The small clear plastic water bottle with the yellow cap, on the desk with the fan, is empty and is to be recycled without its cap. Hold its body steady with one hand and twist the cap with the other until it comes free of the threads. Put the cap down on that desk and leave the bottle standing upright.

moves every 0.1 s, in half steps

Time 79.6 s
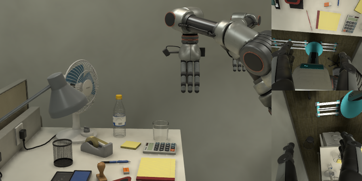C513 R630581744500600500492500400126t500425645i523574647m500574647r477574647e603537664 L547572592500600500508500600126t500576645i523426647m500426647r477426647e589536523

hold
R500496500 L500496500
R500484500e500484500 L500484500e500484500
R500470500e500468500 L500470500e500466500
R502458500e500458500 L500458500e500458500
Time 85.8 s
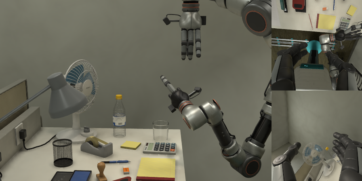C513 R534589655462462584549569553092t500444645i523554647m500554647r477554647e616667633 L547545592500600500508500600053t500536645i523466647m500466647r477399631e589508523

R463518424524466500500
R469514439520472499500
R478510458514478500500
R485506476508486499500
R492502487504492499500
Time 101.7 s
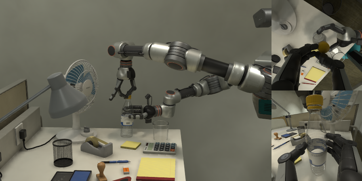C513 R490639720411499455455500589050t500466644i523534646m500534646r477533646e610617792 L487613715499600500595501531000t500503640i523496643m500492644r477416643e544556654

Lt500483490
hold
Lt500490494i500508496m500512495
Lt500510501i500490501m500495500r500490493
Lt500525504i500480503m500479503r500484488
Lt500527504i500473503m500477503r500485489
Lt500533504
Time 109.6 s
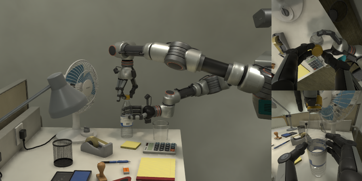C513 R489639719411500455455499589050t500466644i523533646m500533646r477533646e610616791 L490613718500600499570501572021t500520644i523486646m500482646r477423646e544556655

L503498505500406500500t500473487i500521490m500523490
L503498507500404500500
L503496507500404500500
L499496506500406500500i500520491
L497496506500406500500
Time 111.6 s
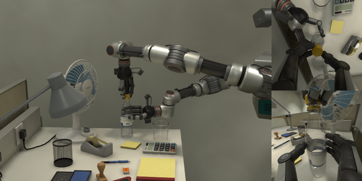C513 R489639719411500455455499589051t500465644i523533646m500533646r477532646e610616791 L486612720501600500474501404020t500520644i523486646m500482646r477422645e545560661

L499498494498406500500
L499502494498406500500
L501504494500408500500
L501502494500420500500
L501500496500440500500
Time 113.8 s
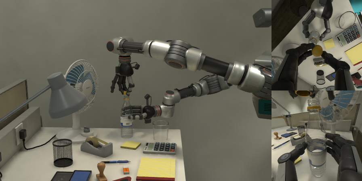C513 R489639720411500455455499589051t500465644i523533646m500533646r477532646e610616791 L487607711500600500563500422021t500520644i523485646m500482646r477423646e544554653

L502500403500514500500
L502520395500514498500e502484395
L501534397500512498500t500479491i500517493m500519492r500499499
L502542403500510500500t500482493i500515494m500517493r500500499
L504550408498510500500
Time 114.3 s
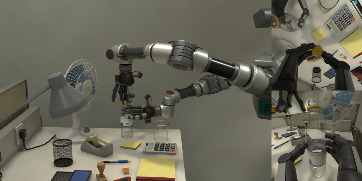C513 R489639720411500455455499589051t500465644i523533646m500533646r477532646e610616791 L488614683499600500554501416021t500520644i523485646m500482646r477423645e545551625

L503562413498510498500e506530420
L502570419500510498500e503546426
L501578425500510500500
L500586435500510500500
L500592445498510500500
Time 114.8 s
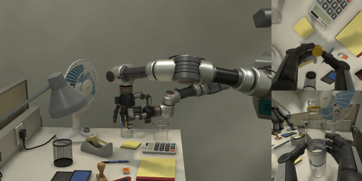C513 R489639719411500455455499589051t500465644i523533646m500533646r477532646e610616791 L489636662500600500545500411021t500520644i523485646m500482646r477423645e547562606

L501596456498510500500
L501594470500510500500e499552478
L501588480500508500500
L500574488500504500500
L499558494t500480492i500516493m500518493r500499500
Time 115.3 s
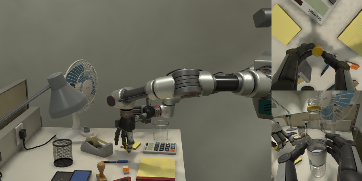C513 R489639719411500455455499589051t500465644i523533646m500533646r477532646e610616791 L489659655500600500539500408021t500520644i523485646m500482646r477423645e546574601

L500538498t500481492i500515493m500517493
L500522500t500482493i500515494
L498512502
L498508502
hold
Lt500478491i500517493m500519492
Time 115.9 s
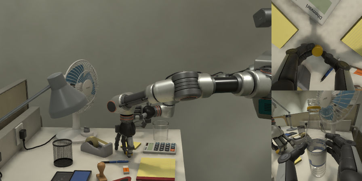C513 R489639720411500455455499589051t500465644i523533646m500533646r477532646e610616791 L489663655500600500539500408021t500521644i523486646m500482646r477422645e546577602

Lt500476489i500519492m500521491
Lt500473487i500521490m500523490
R498502500500500500500 L498502500
hold
Ri500487497r500488498
hold
R500500500 L500500500
hold
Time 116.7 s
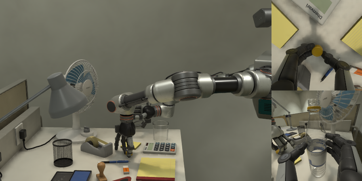C513 R489639720411500455455499589051t500465644i523533646m500533646r477532646e610616791 L489663655500600500539500408020t500520644i523486646m500482646r477422645e546577602

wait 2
Rt500521495i500488497m500488498r500489498 Lt500475488i500520491m500522490
Rt500510498i500494499m500494499r500495499 Lt500487495i500510496m500511496
Rt500499500i500500501m500500501r500500501 Lt500501500i500500501m500500501
Ri500501500m500501500r500501500 Li500499500m500499500
Rt500499500i500502500m500502500r500502500 Lt500501500i500498500m500498500
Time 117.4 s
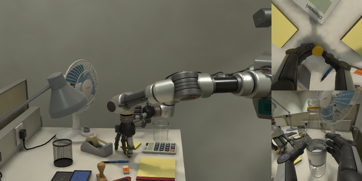C513 R489639720411500455455499589056t500462645i523535647m500535647r477534647e610616791 L489663655500600500539500408024t500523644i523484647m500481647r477422645e546577602

Rt500499500r500502500 Lt500501499i500498499m500498499
Rt500498500i500503500m500503500r500503500 Lt500502500i500497500m500497500
Rt500492500i500509500m500509500r500510500 Lt500509500i500487500m500491500r500489494
Rt500488500i500514499m500512500r500511500 Lt500510500i500485500m500490500r500483491
Rt500490500i500510500m500509500 Lt500507500i500485500m500490500r500484490
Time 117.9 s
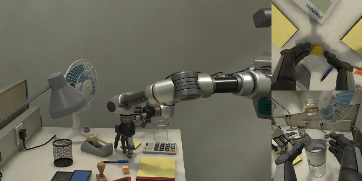C513 R489639720411500455455499589073t500454645i523545647m500545647r477544647e610616791 L489663655500600500539500408041t500530644i523472646m500472646r477409639e546577602

Rt500495500i500504500 Lt500502501i500489500m500496501r500486490
Rt500499500 Li500494500m500500501r500494495
Li500499500r500491492
Li500504500r500492493
Li500506501m500501500r500495495
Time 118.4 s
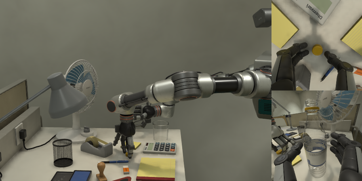C513 R489639720411500455455499589078t500451645i523547647m500547647r477546647e610616791 L489663655500600500539500408043t500531645i523467646m500470647r477400632e546577602

R511498506t500494500i500506500m500506500r500506500 L500496500r500496496
R532496515t500491500i500509500m500509500r500510500 L500484500r500496497
R553490526 L500460500i500501500r500498498
R566480534r500505500 L502436500r500496497
R568476534 L502424500r500499499
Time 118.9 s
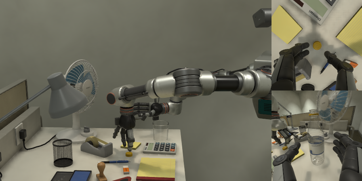C513 R500637725411500455455499589094t500443645i523555647m500555647r477556647e615613803 L489655655500600500539500408042t500531645i523471647m500471647r477398630e547573600

R564476532 L500422500r500499499
R553476526 L498430500
R539478520 L500444500r500498498
R526482514e511472524 L500462500
R515488508e502468514 L500480500
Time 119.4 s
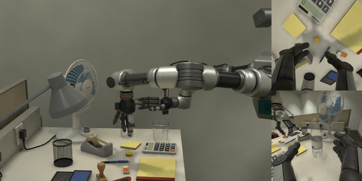C513 R513631732411500455455499589096t500443645i523556647m500556647r477556647e622607816 L489637655500600500539500408042t500531645i523471647m500471647r477399631e549567598

R506494503e499482506 L498490500
Re502498502
hold
hold
hold
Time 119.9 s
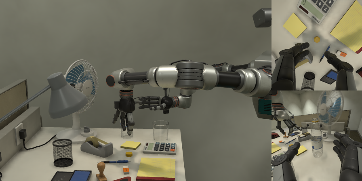C513 R514630732411500455455499589096t500442645i523556647m500556647r477556647e622605816 L489636655500600500539500408042t500531645i523471647m500471647r477399631e549566599

hold
hold
hold
hold
hold
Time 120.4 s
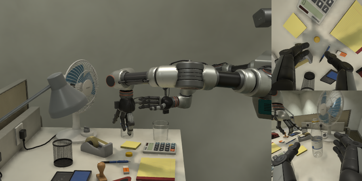C513 R514630732411500455455499589096t500442645i523556647m500556647r477556647e622605816 L489636655500600500539500408042t500531645i523471647m500471647r477399631e549567599

done
